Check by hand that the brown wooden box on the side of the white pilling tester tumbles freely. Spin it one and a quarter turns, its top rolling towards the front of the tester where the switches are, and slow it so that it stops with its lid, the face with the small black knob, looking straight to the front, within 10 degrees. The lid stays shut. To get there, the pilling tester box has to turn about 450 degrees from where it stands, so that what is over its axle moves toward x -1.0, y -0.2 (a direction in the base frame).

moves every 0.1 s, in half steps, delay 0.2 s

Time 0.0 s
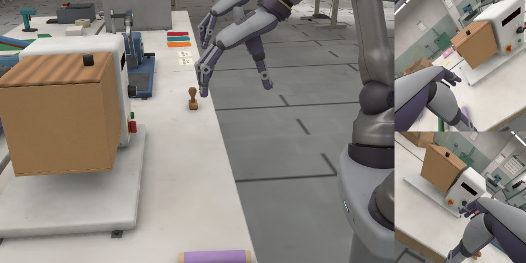C525 R519573556500600500400500494106t516488636i528615637m505616638r482616634 L517568450499600500600501506106t517512636i528385637m506384638r482384634

hold
L484498513499500506500
L461492531498500514500
L433490550497500521500
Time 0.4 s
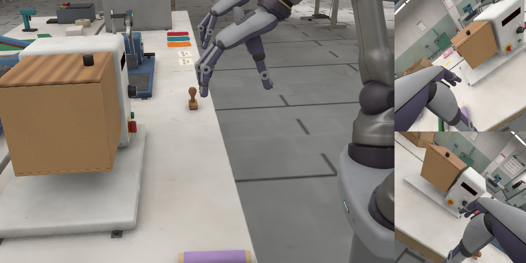C525 R519573556500600500400500494106t516488636i528615637m505616638r482616634 L517568450499600500600501506106t517512636i528385637m506384638r482384634

L413488563499500529500
L399488572499500533500
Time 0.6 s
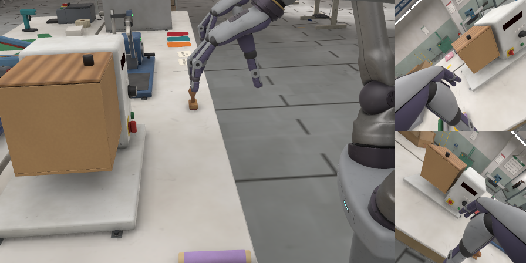C525 R519573556500600500400500494106t516488636i528615637m505616638r482616634 L513568453494600499600506506106t517512636i528385637m505384638r482384634

L396490568498500535500
L391496563498498535500
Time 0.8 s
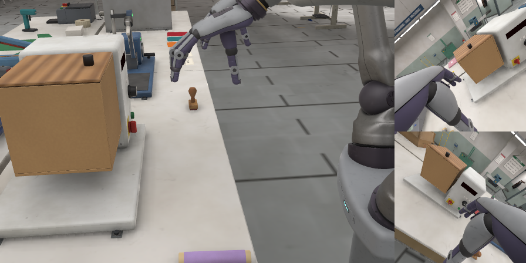C525 R519573556500600500400500494106t516488636i528615637m506616638r482616634 L503566460484599499599516506106t517512636i528385637m505384638r482384634

L390500555500500535500
L384506546498500535500
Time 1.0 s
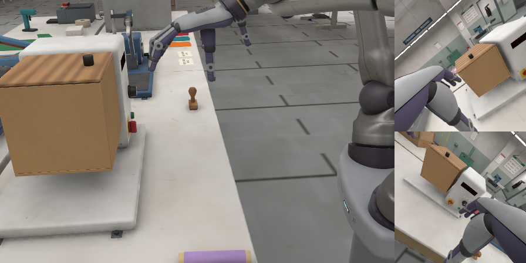C525 R519573556500600500400500494106t516488636i528615637m505616638r482616634 L488565469469595497595531506106t517512636i528385637m506384638r482384634

L383512538498500535500
L393518526499500533500
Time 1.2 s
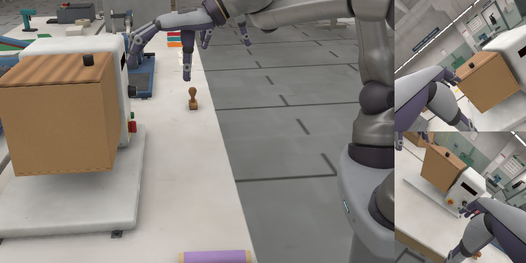C525 R519573556500600500400500494106t516488636i528615637m505616638r482616634 L475565475458591497590542506106t517512636i528385637m505384638r482384634

L409520511500500526500
L441514502501500518500
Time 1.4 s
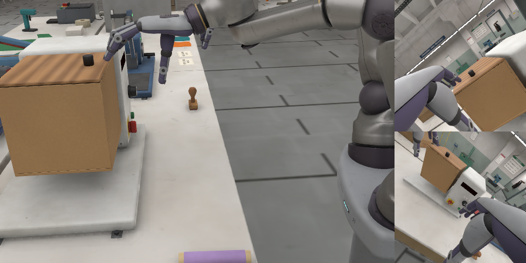C525 R519573556500600500400500494106t516488636i528615637m505616638r482616634 L465565478450586496586550505106t517512636i528385637m506384638r482384634

L475508498
L495500497
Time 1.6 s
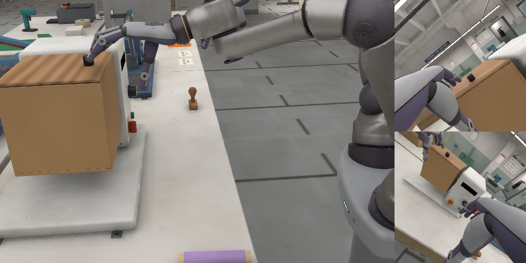C525 R519573556500600500400500494106t516488636i528615637m506616638r482616634 L455567480442581496581558505106t517512636i528385637m505384638r482384634

hold
hold
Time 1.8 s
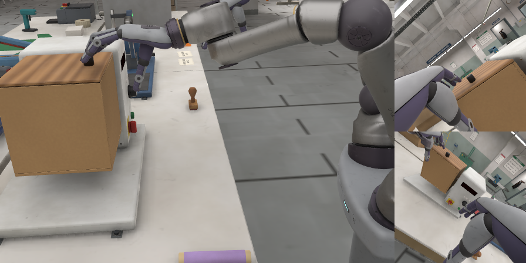C525 R519573556500600500400500494106t516488636i528615637m505616638r482616634 L452568480439579496579561506106t517512636i528385637m506384638r482384634

hold
L506528501500500498500
L516558501499500494500
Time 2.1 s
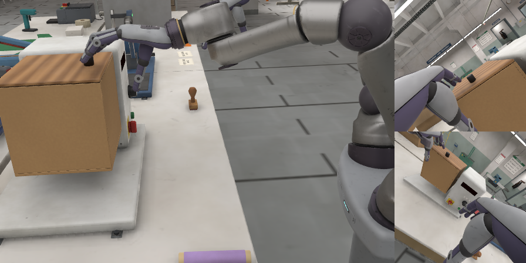C525 R519573556500600500400500494106t516488636i528615637m505616638r482616634 L451568479439579496579561506106t517512636i528385637m506384638r482384634

L545580503501500492500
L574592504501500492500
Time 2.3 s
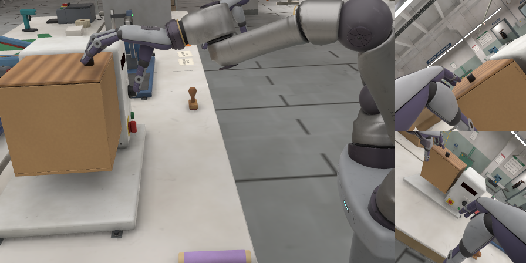C525 R519573556500600500400500494106t516488636i528615637m506616638r482616634 L452569479439579496579561506106t517512636i528385637m506384638r482384634

L574622504500500488500i499505502m500506501
L551636504501500484500i499505502m500506502
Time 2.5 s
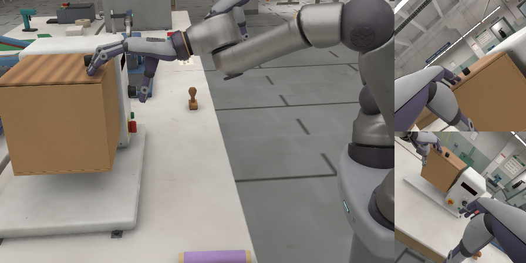C525 R519573556500600500400500494106t516488636i528615637m506616638r482616634 L456577480440580496580560506106t517512636i529381636m505379637r482383633

L518644501503500479500i500504502m500506502
L489644498501500480500i500501501m500505502
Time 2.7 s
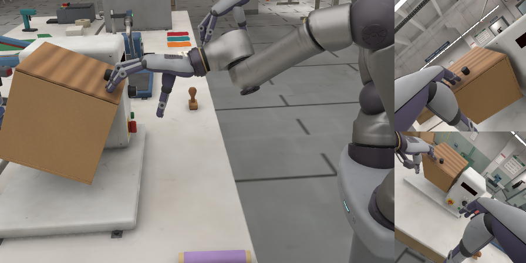C525 R519573556500600500400500494106t516488636i528615637m506616638r482616634 L465588480441581496581559505106t517512636i529383636m505381637r482384634

L465624496501500484500i500499500
L459592495502500488500
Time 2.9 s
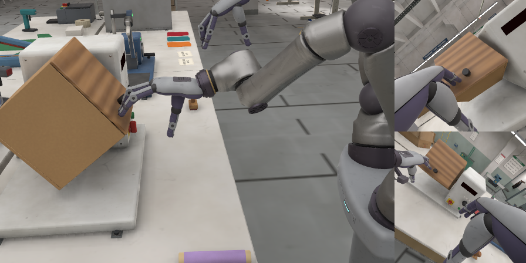C525 R519573556500600500400500494106t516488636i528615637m506616638r482616634 L468599481444583496583556506106t517512636i528386637m505383637r482384634

L497526496m500498499
L545456503500500500500i500497499m500497499
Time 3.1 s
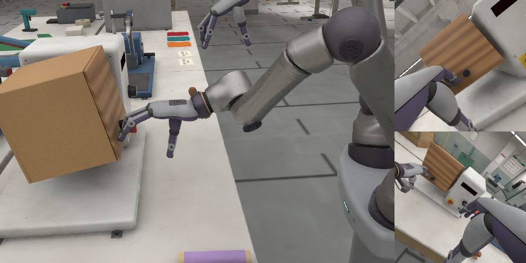C525 R519573556500600500400500494106t516488636i528615637m506616638r482616634 L465617481450586496586551506106t517512636i528387638m505387639r482384634

L558400504499500508500i500499500
L539376502498500511500
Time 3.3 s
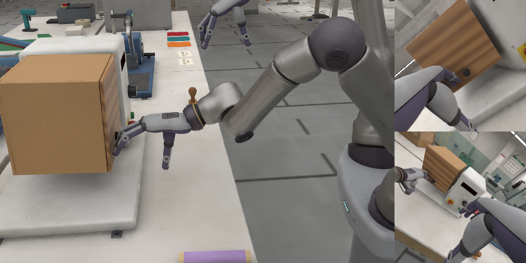C525 R518573556500600500400500494106t516488636i528615637m506616638r482616634 L464621480452588497587548506106t517512636i528386638m505387638r482384634

L516362501498500511500
L496360501500500510500
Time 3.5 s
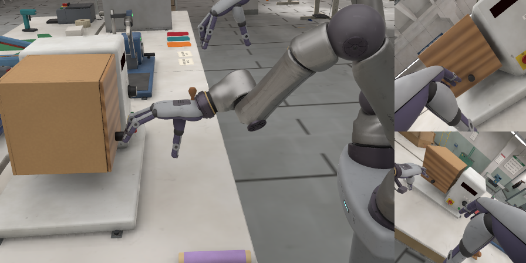C525 R519573556500600500400500494106t516488636i528615637m506616638r482616634 L469614481450587497587550506106t517512636i528385637m505385638r482384634

L469364497500500512500
L442378496500500512500
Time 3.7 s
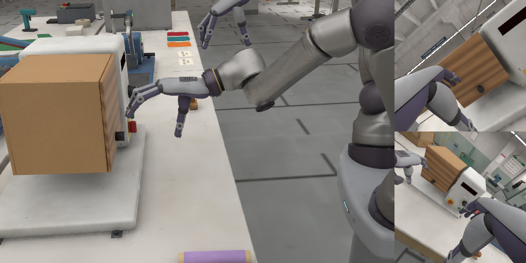C525 R519573556500600500400500494106t516488636i528615637m506616638r482616634 L472596481446584496584555506106t517512636i528385637m505384638r482384634

L410412495499500508500
L397454493
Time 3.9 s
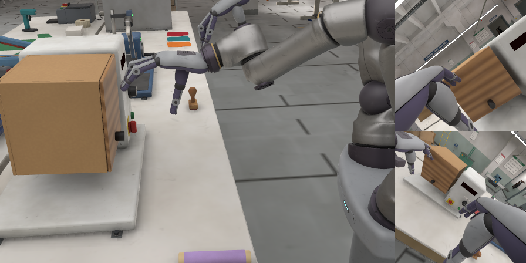C525 R519573556500600500400500494106t516488636i528615637m506616638r482616634 L470581480442581496581558506106t517512636i528385637m506384638r482384634

L434512495
L492558499500500498500
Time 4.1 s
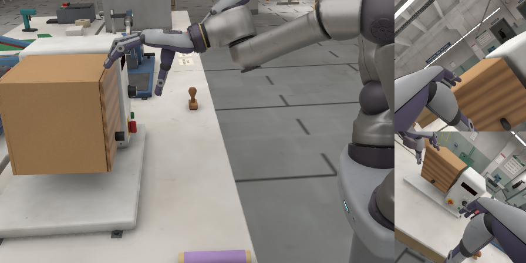C525 R519573556500600500400500494106t516488636i528615637m505616638r482616634 L463571480440580496580560506106t517512636i528385637m506384638r482384634

L543584503499500494500
L574596504501500492500
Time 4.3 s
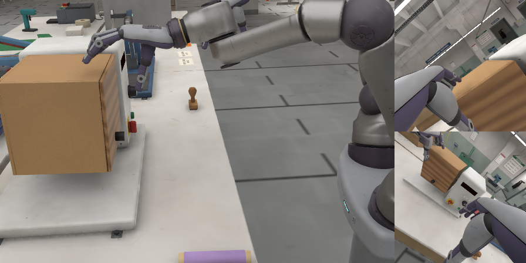C525 R519573556500600500400500494106t516488636i528615637m506616638r482616634 L452570479440580496580560505106t517512636i528385637m505384638r482384634

L574620504502500488500m500505501
L553638503502500486500i499505502m500506502
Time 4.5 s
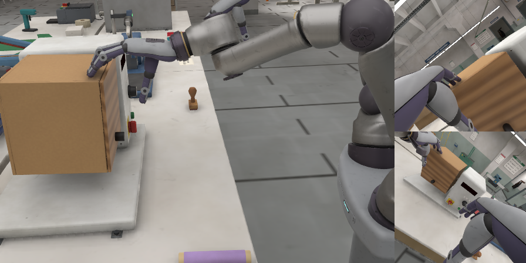C525 R519573556500600500400500494106t516488636i528615637m506616638r482616634 L456577480441580496580559505106t517512636i529381636m505379637r482383634

L520644501501500482500i500505502m500507502
L490644500501500480500i500502501
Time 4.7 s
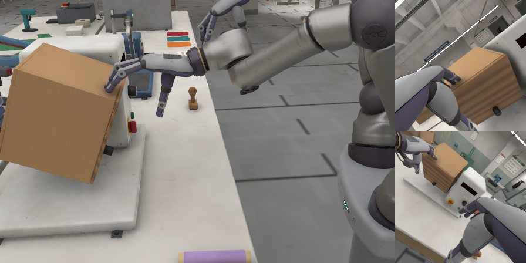C525 R519573556500600500400500494106t516488636i528615637m505616638r482616634 L465588480442582496581558505106t517512636i529382636m506380636r482384634

L465626498501500484500i500499500m500504501
L459596495502500488500
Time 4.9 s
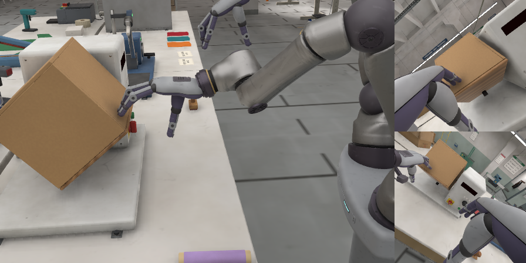C525 R519573556500600500400500494106t516488636i528615637m505616638r482616634 L468599480444583496583556506106t517513636i528385637m506382637r482384634

L500526498501500494500m500499500
L547458502500500500500i500497499m500497500
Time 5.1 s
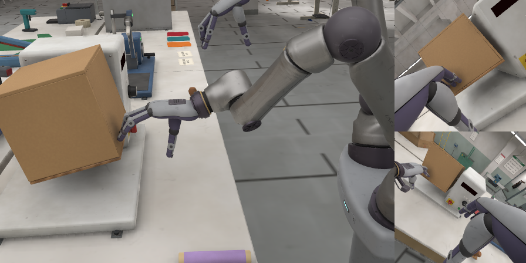C525 R519573556500600500400500494106t516488636i528615637m506616638r482616634 L465617481450586497586550506106t517512636i528387638m505387638r482384634

L558402504499500506500i500499500
L539376502498500511500
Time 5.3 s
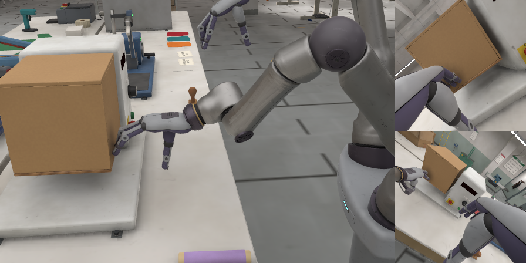C525 R519573556500600500400500494106t516488636i528615637m505616638r482616634 L463622480452588497587548506106t517512636i528386638m505387638r482384634

L516362501498500511500
L496358501500500512500
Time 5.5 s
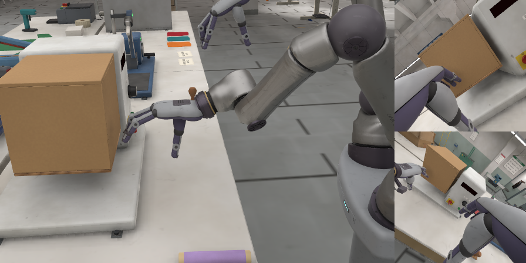C525 R519573556500600500400500494106t516488636i528615637m505616638r482616634 L470611481449586497586551506106t517512636i528385637m505385638r482384634

L469364499500500512500
L442376496498500511500
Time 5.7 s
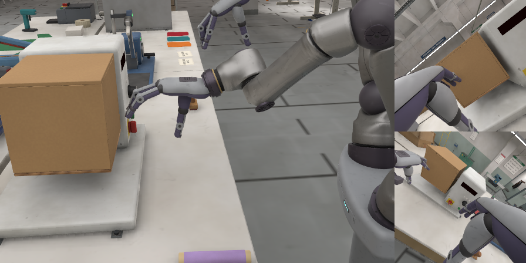C525 R519573556500600500400500494106t516488636i528615637m506616638r482616634 L472596481446584496584554505106t517512636i528385637m506385638r482384634

L412412495499500508500
L397454493
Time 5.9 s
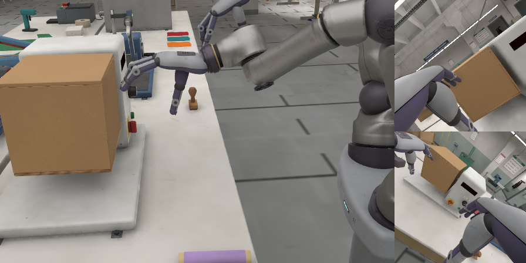C525 R519573556500600500400500494106t516488636i528615637m506616638r482616634 L470581481442581496581558505106t517512636i528385637m506385638r482384634

L434512495
L489558498500500498500
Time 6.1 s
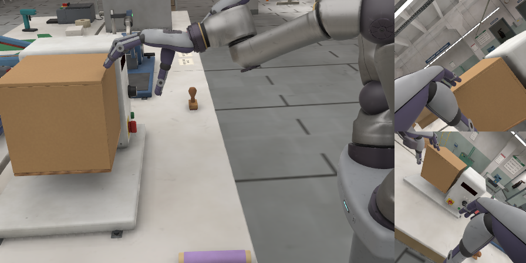C525 R519573556500600500400500494106t516488636i528615637m506616638r482616634 L461570480440580496580560505106t517512636i528385637m505385638r482384634

L543584501499500494500
L574596506501500492500
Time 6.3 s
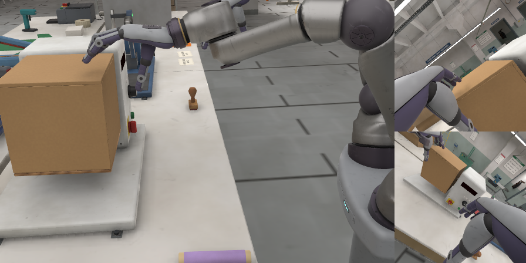C525 R519573556500600500400500494106t516488636i528615637m506616638r482616634 L452570480440580496580560505106t517512636i528385637m506384638r482384634

L576622505502500488500m500506501
L553636503502500486500i500505502m500507501
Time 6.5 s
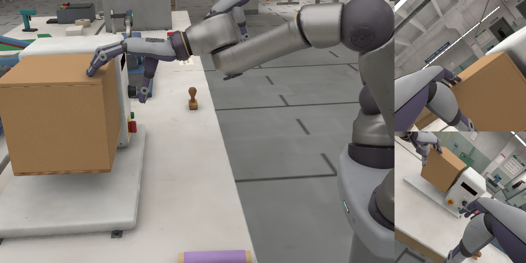C525 R519573556500600500400500494106t516488636i528615637m505616638r482616634 L454576480441580496580559505106t517512636i529383637m506382638r482384634

L520644501501500482500
L492642499501500482500i500501500m500506501
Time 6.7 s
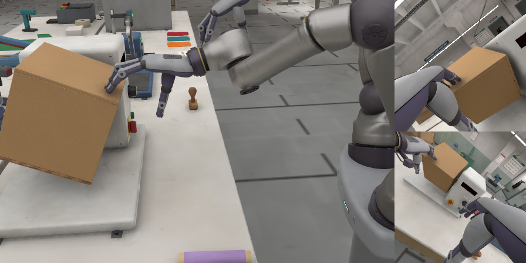C525 R519573556500600500400500494106t516488636i528615637m506616638r482616634 L465589480442582496581558506106t517512636i529383637m506380637r482384634

L467626497499500484500i500499500
L459590495500500488500
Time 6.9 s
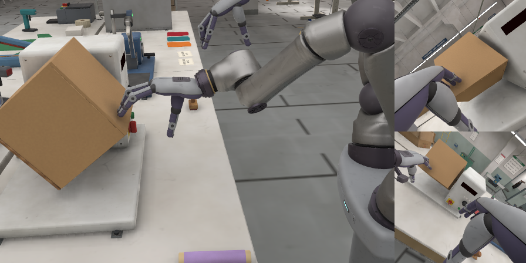C525 R519573556500600500400500494106t516488636i528615637m506616638r482616634 L468603481446584497584554506106t517512636i528386638m505384637r482384634

L498526498501500494500m500498500
L547458502500500502500i500498499m500497500
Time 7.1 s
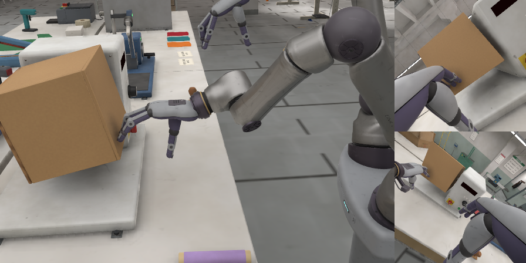C525 R519573556500600500400500494106t516488636i528615637m506616638r482616634 L466614481449586497586551506106t517512636i528387638m505387638r482384634

L558402504499500508500
L541376503500500510500
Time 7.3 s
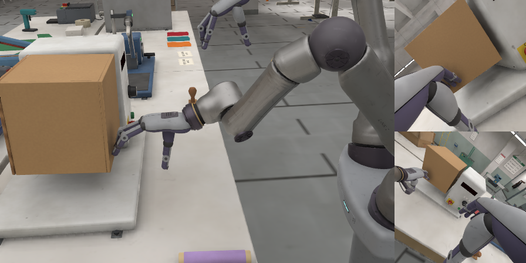C525 R519573556500600500400500494106t516488636i528615637m506616638r482616634 L463622480453588497588548506106t517512636i528386638m505387638r482384634

L518360501500500510500
L496360501498500511500
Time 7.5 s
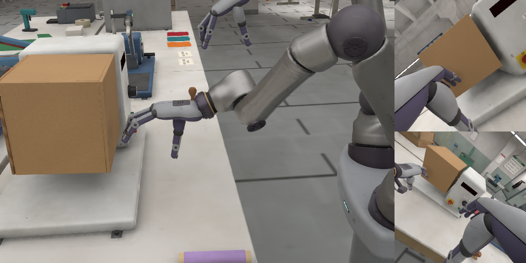C525 R519573556500600500400500494106t516488636i528615637m506616638r482616634 L470611481449586497586551506106t517512636i528385637m506385638r482384634

L469364499498500512500
L442376496500500512500
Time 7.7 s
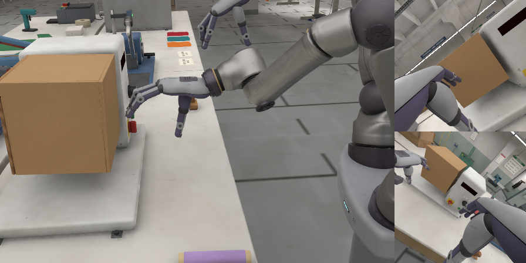C525 R519573556500600500400500494106t516488636i528615637m505616638r482616634 L473596481446584497584554506106t517513636i528385637m506384638r482384634

L412412493499500508500
L397454493499500506500
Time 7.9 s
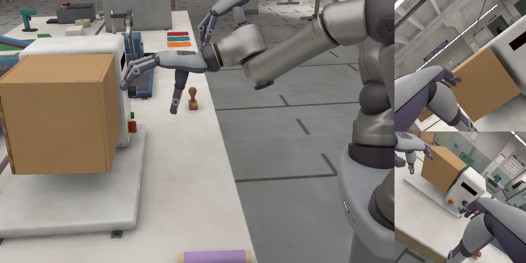C525 R519573556500600500400500494106t516488636i528615637m506616638r482616634 L470580481442582496581558505106t517513636i528385637m506384638r482384634

L434512495500500502500
L491558497500498498500
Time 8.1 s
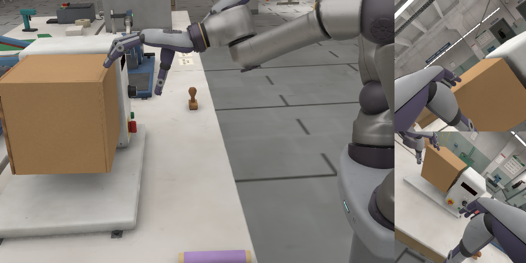C525 R519573556500600500400500494106t516488636i528615637m505616638r482616634 L463571480440580496580560505106t517513636i528385637m506384638r482384634

L543584503499498494500
L574598506501500492500
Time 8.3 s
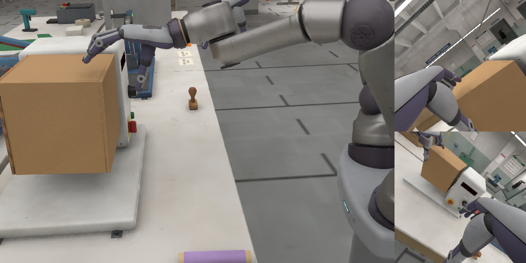C525 R519573556500600500400500494106t516488636i528615637m505616638r482616634 L453568479440580496579561505106t517512636i528385637m506384638r482384634

L574620506502502488500i500504502m500505501
L553634503502500486500m500506501
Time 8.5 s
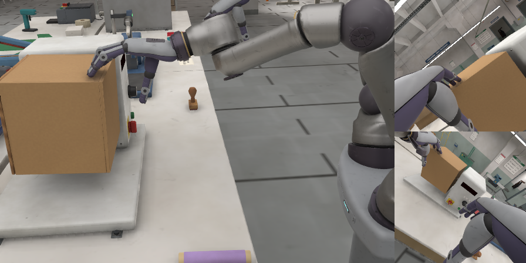C525 R519573556500600500400500494106t516488636i528615637m505616638r482616634 L456577480441580495580560506106t517512636i529382636m505380637r482384634

L520642501501500484500i500503501m500505501
L492642499501500482500i500501500m500505501
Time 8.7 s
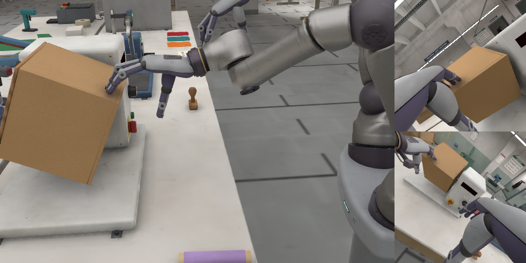C525 R519573556500600500400500494106t516488636i528615637m506616638r482616634 L465589480442582496581558506106t517512636i529383637m505381637r482384634

L469622497501500484500m500504501
L461592496500500488500i500499500
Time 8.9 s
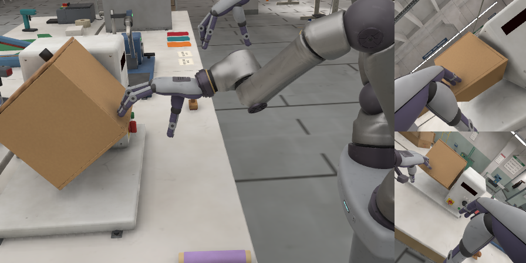C525 R519573556500600500400500494106t516488636i528615637m505616638r482616634 L468603480446584496584555506106t517512636i528386637m506383637r482384634

L473552496501500492500m500499500
L489520498i500497499m500498500
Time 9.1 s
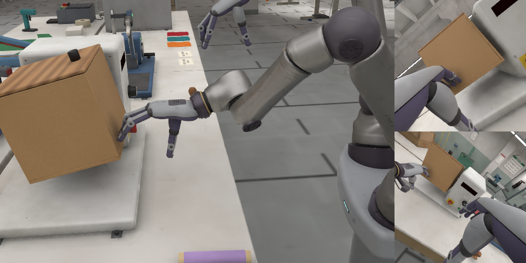C525 R519573556500600500400500494106t516488636i528615637m505616638r482616634 L466614481449586496586551506106t517512636i528387638m505386638r482384634

Lm500497500
Li500497499m500498500
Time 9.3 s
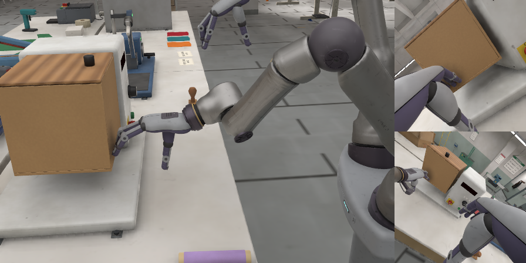C525 R519573556500600500400500494106t516488636i528615637m505616638r482616634 L462623480453588497588548506106t517512636i528387638m506387638r482384634

L502496500i500496499
L527472502500500502500
